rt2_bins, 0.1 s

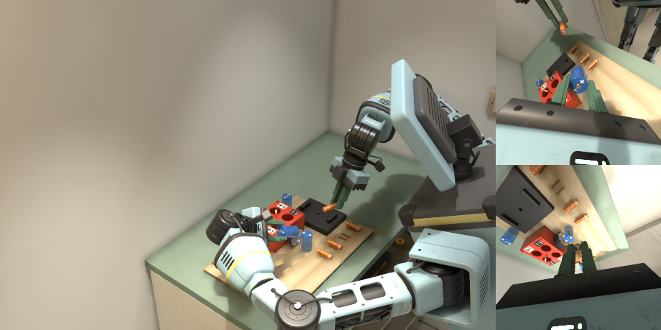R 415 51 1066, 17 30 -94, -88 48 -1, 13. L 505 212 1036, -32 -81 -49, -48 58 -66, 32. Base. Camera -108 1240 2031, 48 -69 -54, -83 -56 -3

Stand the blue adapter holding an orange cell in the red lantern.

0 130 134 134 128 128 139 254 123 123 134 108 137 131 254 128 128 128
